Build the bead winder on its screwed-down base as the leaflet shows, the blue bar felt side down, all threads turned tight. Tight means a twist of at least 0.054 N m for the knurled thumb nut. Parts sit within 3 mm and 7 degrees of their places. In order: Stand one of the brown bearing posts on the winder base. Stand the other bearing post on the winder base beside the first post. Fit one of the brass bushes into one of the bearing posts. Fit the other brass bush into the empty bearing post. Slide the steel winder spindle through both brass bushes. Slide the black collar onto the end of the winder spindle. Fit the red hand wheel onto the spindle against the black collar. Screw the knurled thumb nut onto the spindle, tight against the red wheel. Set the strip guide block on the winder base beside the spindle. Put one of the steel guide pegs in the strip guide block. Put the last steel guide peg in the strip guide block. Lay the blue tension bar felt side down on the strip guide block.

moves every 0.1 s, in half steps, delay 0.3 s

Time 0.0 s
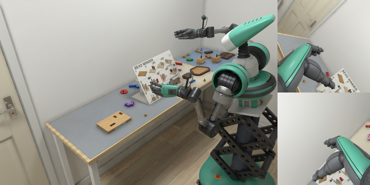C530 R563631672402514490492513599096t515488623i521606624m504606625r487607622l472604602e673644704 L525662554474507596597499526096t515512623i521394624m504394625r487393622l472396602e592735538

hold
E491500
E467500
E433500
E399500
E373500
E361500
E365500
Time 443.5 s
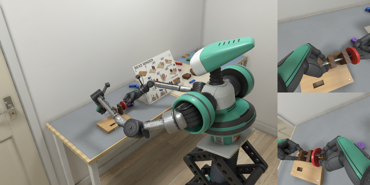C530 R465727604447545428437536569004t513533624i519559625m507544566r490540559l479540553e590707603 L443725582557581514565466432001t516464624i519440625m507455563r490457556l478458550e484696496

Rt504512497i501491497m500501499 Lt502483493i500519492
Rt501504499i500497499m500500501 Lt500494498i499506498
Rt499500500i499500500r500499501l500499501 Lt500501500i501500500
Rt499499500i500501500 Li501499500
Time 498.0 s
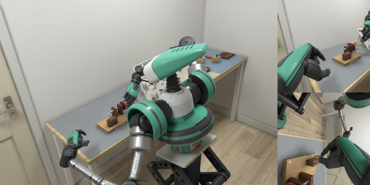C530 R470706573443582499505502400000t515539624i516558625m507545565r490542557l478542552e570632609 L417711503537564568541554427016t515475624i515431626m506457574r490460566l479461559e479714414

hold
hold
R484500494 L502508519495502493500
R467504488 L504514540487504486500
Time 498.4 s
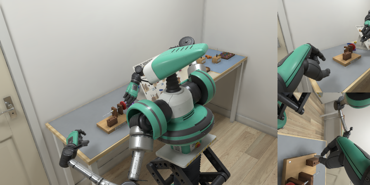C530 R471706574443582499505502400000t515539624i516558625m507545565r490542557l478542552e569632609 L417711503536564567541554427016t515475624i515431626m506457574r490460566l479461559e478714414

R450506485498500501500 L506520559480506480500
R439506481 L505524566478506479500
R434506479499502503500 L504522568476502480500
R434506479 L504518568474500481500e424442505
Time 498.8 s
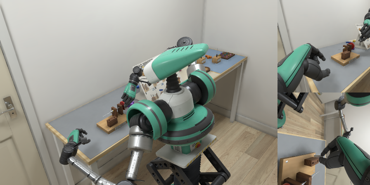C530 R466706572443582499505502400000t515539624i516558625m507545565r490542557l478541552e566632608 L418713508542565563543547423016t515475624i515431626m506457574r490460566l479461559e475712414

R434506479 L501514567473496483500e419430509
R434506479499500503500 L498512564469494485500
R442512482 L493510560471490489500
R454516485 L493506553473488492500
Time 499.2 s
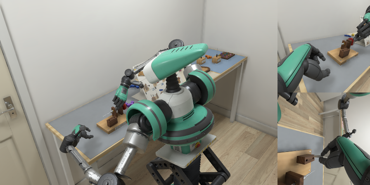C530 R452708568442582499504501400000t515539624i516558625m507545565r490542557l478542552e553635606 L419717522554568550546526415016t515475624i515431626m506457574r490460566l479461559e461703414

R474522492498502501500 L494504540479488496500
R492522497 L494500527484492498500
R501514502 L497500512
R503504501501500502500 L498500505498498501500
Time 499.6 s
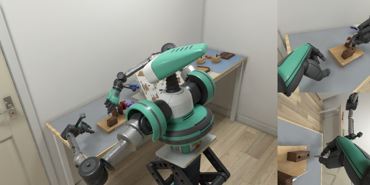C530 R441711565442581498504501400000t515539624i516558625m507545565r490542557l478542552e542638603 L419720533557573539553504415016t515475624i515431626m506457574r490460566l479461559e445686418

L500500500500498500500
hold
hold
hold
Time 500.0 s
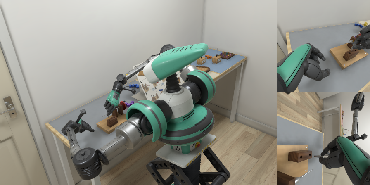C530 R441713565441581498503501400000t515539624i516558625m507545565r490542557l478541552e540641603 L418720536556574537555500417016t515475624i515431626m506457574r490460566l479461559e440677421

R500500500
hold
R500500500
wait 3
Le504524500
Le510552502
L501498502e515572504
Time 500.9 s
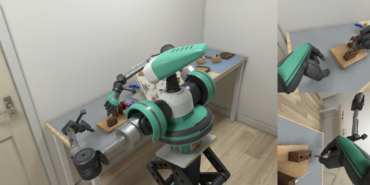C530 R441713565441581498503501400000t515539624i516558625m507545565r490542557l478542552e540641603 L418720536556574537555500417016t515475624i515431626m506457574r490460566l479461559e440677421

L503500503e518578512
Le521582517
Le522582525
L501500502e524584531
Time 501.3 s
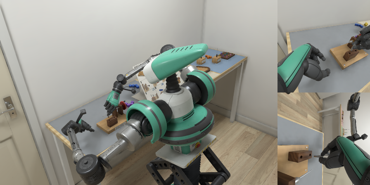C530 R441713565441581498503501400000t515539624i516558625m507545565r490542557l478542552e540641603 L418720536556574537555500417016t515475624i515431626m506457574r490460566l479461559e441686422

Le526580539
L503498501500502500500e527578547
L503498501e528574553
Le524560549
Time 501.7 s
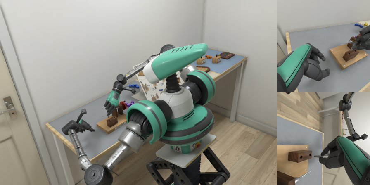C530 R441713565441581499503501400000t515539624i516558625m507545565r490542557l478541552e540641603 L418720536556574537556500417016t515475624i515431626m506457574r490460566l479461559e446703426

L501500502
hold
hold
R502512499498500501500
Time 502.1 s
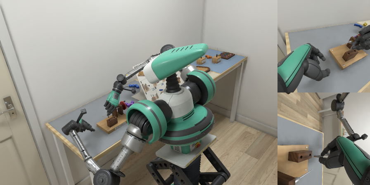C530 R441713565441581498503501400000t515539624i516558625m507545565r490542557l478542552e540641603 L418720536556574537555500417016t515475624i515431626m506457574r490460566l479461559e452718436

R504524500496500502500
R504520500496500500500
R502506499
hold
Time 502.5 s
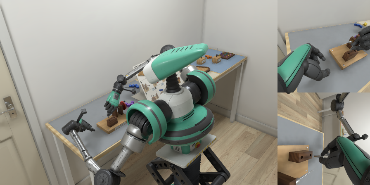C530 R441715565441581498504500400000t515539624i516558625m507545565r490542557l478541552e540641604 L418720536556574537555500417016t515475624i515431626m506457574r490460566l479461559e452719437

hold
hold
R501502502500500504500
R503504501499500507500
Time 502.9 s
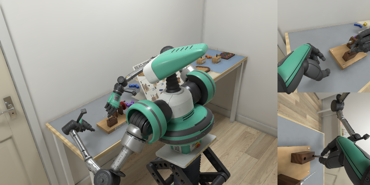C530 R441717564441581497503498400000t515539624i516558625m507545565r490542557l478541552e540644605 L418720536556574537555500417016t515475624i515431626m506457574r490460566l479461559e452719437

R503504501
hold
R500502500
hold
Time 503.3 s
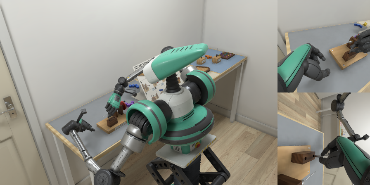C530 R442718565439579496504498400000t515539624i516558625m507545565r490542557l478542552e541645606 L418720536556574537555500417016t515475624i515431626m506457574r490460566l479461559e452719437

R500502500
R500502500
hold
R500502500
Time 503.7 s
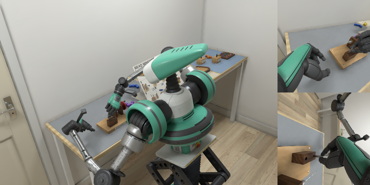C530 R441718565439579496504498400000t515539624i516558625m507545565r490542557l478541552e541645606 L418720536556574537555500417016t515475624i515431626m506457574r490460566l479461559e452719437

hold
R500502500
hold
hold
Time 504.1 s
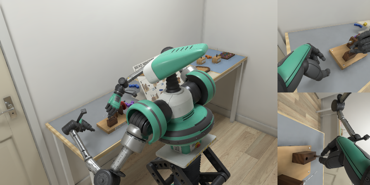C530 R441719565439579496504498400000t515539624i516558625m507545565r490542557l478541552e541646606 L418720536556574537555500417016t515475624i515431626m506457574r490460566l479461559e452719437

hold
R502504499
R502508499
R500512500
R500510500
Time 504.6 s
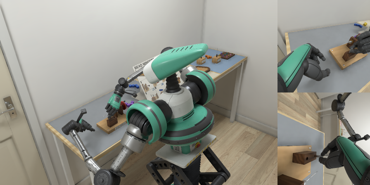C530 R441719565439579496504498400000t516539624i516558625m507545565r490542557l478542552e541646606 L418720536556574537555500417016t515475624i515431626m506457574r490460566l479461559e452719437

R500506500
hold
hold
hold
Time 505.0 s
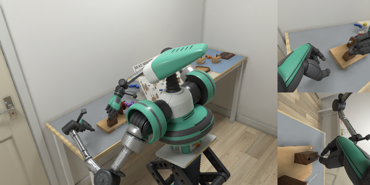C530 R441721565439579496504498400000t516539624i516558625m507545565r490542557l478541552e541647606 L418720536556574537555500417016t515475624i515431626m506457574r490460566l479461559e452719437

R501502497
R500504500
R500504500
Rt501505498i501494498
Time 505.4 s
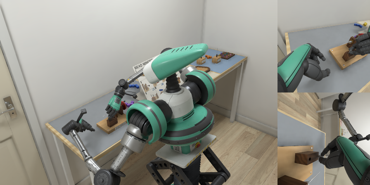C530 R441721565439579496504498400000t516539624i516558625m507545565r490542557l478542552e541647606 L418720536556574537555500417016t515475624i515431626m506457574r490460566l479461559e452719437

Rt500502500i500498500
Rt500499500i500501500
Rt500499500i500501500
Rt500498500i500502500
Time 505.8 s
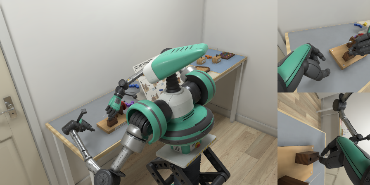C530 R441722565439579496504498400000t516539624i516558625m507545565r490542557l478542552e540648606 L418720536556574537555500417016t515475624i515431626m506457574r490460566l479461559e452719437

Rt500498500i499503500
Rt500493500i499506500m500500501r500500501l500499501
Rt500492500m500498504r500500502l501498503
Rm500499503r501497504l500499502
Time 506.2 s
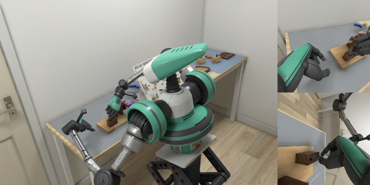C530 R441722565439579496504498400000t515537625i516559626m507545565r490542557l478542552e540648606 L418720536556574537555500417016t515475624i515431626m506457574r490460566l479461559e452719437

Rr500499506l501498503
Rm500499504l501499505
hold
Rm500499504r500500502
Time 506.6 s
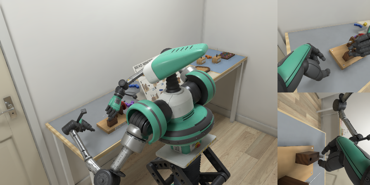C530 R441722565439579496504498400009t515530625i515565626m507543568r490541560l478540554e540648606 L418720536556574537555500417016t515475624i515431626m506457574r490460566l479461559e452719437

Rr500500502
Rm499501502l500500501
hold
hold
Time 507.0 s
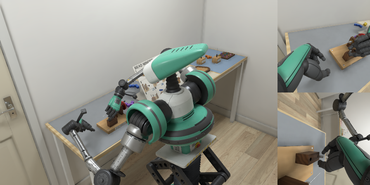C530 R441722565439579496504498400010t515529625i515565626m507542572r490540566l479539559e540648606 L418720536556574537555500417016t515475624i515431626m506457574r490460566l479461559e452719437

R513480501m500501501
R527456501
R534426503
R531410502496500502500
R514406496487506506500e543466503
R493414490476512510500e532490508
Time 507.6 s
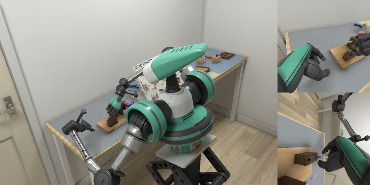C530 R444718565439579496503498400011t515529625i515565626m506543574r490541566l479539560e543645607 L418720536556574537555500417016t515475624i515431626m506457574r490460566l479461559e452719437

R480424485471514513500e526512515
R475432483467514514500e519526518
R472434482467516514500e513534519
R473434483468516516500e507536516
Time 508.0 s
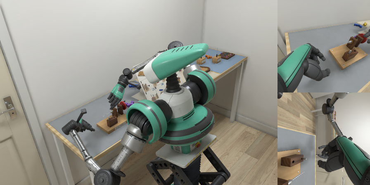C530 R447699564435576492500490401011t515529625i515565626m506544574r490541566l479539560e552638608 L418720536556574537555500417016t515475624i515431626m506457574r490460566l479461559e452718437

R476436484468516516500
R475436489468516516500
R477438497467518514500
R481440506466518513500
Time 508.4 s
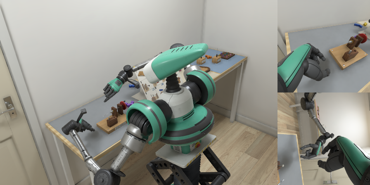C530 R441685560427566484491467406011t515529625i515565626m506544574r490541566l479539560e555644611 L418720536556574537555500417016t515475624i515431626m506457574r490460566l479461559e452718437

R486442513466520513500
R489442520467520510500
R493446529467520510500
R495448537466520508500
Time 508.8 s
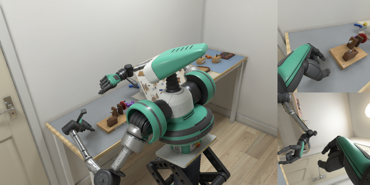C530 R436672559418554479485445418011t515529625i515565626m506544574r490541566l479539560e557652614 L418720536556574537555500417016t515475624i515431626m506457574r490460566l479461559e452718437

R499452546467522506500
R500450555467522506500
R504454559467522506500
R508456564469522503500
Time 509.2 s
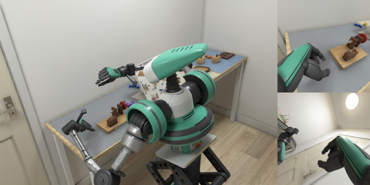C530 R434661564412544480478427436011t515529625i515565626m506544574r490541566l479539560e560662616 L418720536556574537555500417016t515475624i515431626m506457574r490460566l479461559e452718437

R513462569468524501500
R516466572468524501500
R520474574470524500500
R525476576469522498500
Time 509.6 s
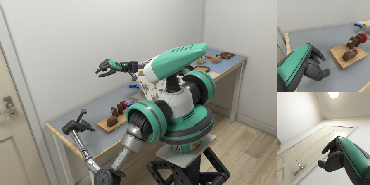C530 R435651576408537485472414458011t515529625i515565626m506544574r490541566l479539560e564671617 L418720536556574537555500417016t515475624i515431626m506457574r490460566l479461559e452718437

R531484580468522497500
R535490585468522497500
R540498587469522494500
R544502590468522492500
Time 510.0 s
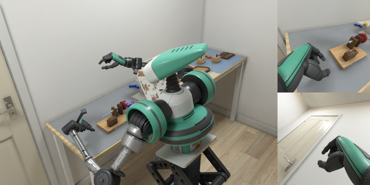C530 R439645592407535492467407484011t515529625i515565626m506544574r490541566l479539560e569680617 L418720536556574537555500417016t515475624i515431626m506457574r490460566l479461559e452718437

R551506591470522491500
R555510590470522491500e560490498
R561516585469522489500e566484495
R566520580468520488500e568480492
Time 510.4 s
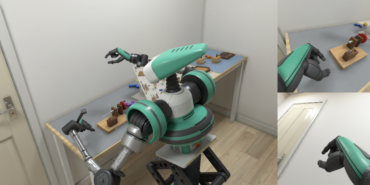C530 R447645610407538498462408511011t515529625i515565626m506544574r490541566l479539560e577684616 L418720536556574537555500417016t515475624i515431626m506457574r490460566l479461559e452718437

R573524577470518487500
R577526571472518486500
R583530564471518484500
R585532559473516483500
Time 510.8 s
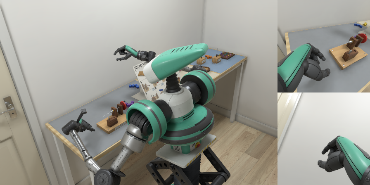C530 R460648628410544503460416537011t515529625i515565626m506544574r490541566l479539560e590682615 L418720536556574537555500417016t515475624i515431626m506457574r490460566l479461559e452718437

R586534556473514483500
R582534553476514484500
R567526543480512489500
R547518527485508491500
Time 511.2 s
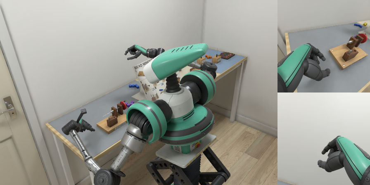C530 R477655642416554504459430558011t515529625i515565626m506544574r490541566l479539560e607675611 L418720536556574537555500417016t515475624i515431626m506457574r490460566l479461559e452718437

R523510514
hold
hold
hold
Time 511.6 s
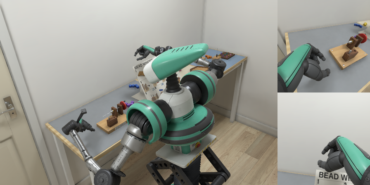C530 R492660651420560502459443571011t515529625i515565626m506544574r490541566l479539560e617670605 L418720536556574537555500417016t515475624i515431626m506457574r490460566l479461559e452718437

L501492478509502505500
L500486456518502512500
L500482436527504517500e564532476
L501480428530506519500
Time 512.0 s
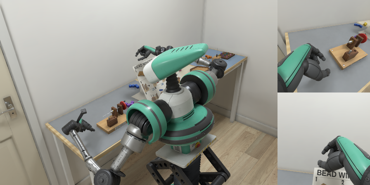C530 R493661651421561502459444572011t515529625i515565626m506544574r490541566l479539560e618670605 L418720536556574537555500417016t515475624i515431626m506457574r490460566l479461559e452718437

L501480423531506521500
L500478426531506521500
L500480426533506520500
L499480428530506519500
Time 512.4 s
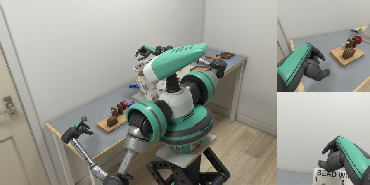C530 R493661651421561502459444572011t515529625i515565626m506544574r490541566l479539560e618670605 L418717525549573548552520417016t515475624i515431626m506457574r490460566l479461559e464724432

L500484441525504517500
L499488459518504512500
L500494480
L499498494504502500500
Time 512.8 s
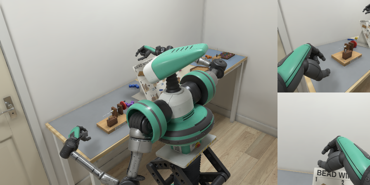C530 R493661651421561502459444572011t515529625i515565626m506544574r490541566l479539560e617670605 L418712510539568562545545423016t515475624i515431626m506457574r490460566l479461559e476729432

hold
hold
hold
R499500498
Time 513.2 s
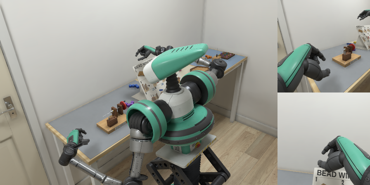C530 R493661651421561502459444572011t515529625i515565626m506544574r490541566l479539560e618670605 L417711504537564567541554426016t515475624i515431626m506457574r490460566l479461559e479731433

R496504495499498498500
R492510491498496496500
R487514486499494494500
R483520481499492494500
R481524476499490492500e486520508
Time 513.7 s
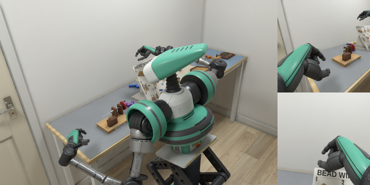C530 R493661651421562502458444572011t515529625i515565626m506544574r490541566l479539560e617670605 L417711504537564567541554426016t515475624i515431626m506457574r490460566l479461559e479731433

R481530471497486493500e480530509
R482536469496484491500e482534508
R484538468496484491500e481538506
R487542464496482491500e482546504
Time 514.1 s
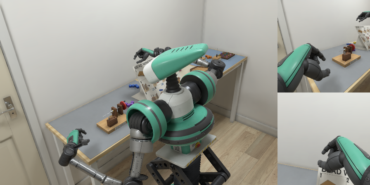C530 R489665647424565497452447570011t515529625i515565626m506544574r490541566l479539560e615672606 L417711504537564567541554426016t515475624i515431626m506457574r490460566l479461559e479731433

R493540464495480493500e486550497
R499544463493478494500e490552493
R507544466494480496500e493556488
R518546470493480499500e498560481
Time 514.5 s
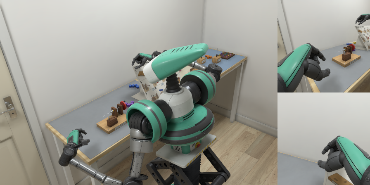C530 R486674639430570486440452564011t515529625i515565626m506544574r490541566l479539560e611680608 L417711504537564567541554426016t515475624i515431626m506457574r490460566l479461559e479730433

R528546475494480501500e503566472
R538546481495482502500e506566464
R548546485495484502500e511564456
R559546490493486505500e520558450
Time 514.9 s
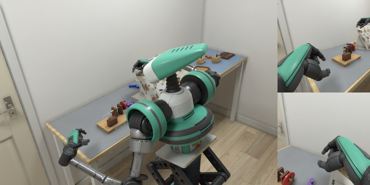C530 R487683632435571472430457557011t515529625i515565626m506544574r490541566l479539560e610691605 L417711504537564567541554426016t515475624i515431626m506457574r490460566l479461559e479731433

R567546494496488506500
R576546499499492507500
R581544501501494506500e532536434
R587542499501496506500e534526433
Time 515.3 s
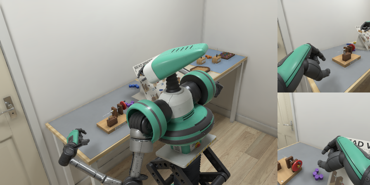C530 R497692627437567462425457550011t515529625i515565626m506544574r490541566l479539560e613705596 L417711504537564567541554426016t515475624i515431626m506457574r490460566l479461559e479730433

R590538500502498505500e536518434
R590536500504500505500e535514435
R586532497506502504500e534506437
R581526495505502502500e532500442
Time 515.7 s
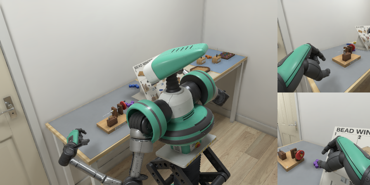C530 R513701627435563459425453546011t515529625i515565626m506544574r490541566l479539560e620713582 L417711504537564567541554426016t515475624i515431626m506457574r490460566l479461559e479730433

R574522494507502501500e528494450
R566516495506502499500e523492457
R555512496506502499500e520492465
R543508494504502498500e516492471
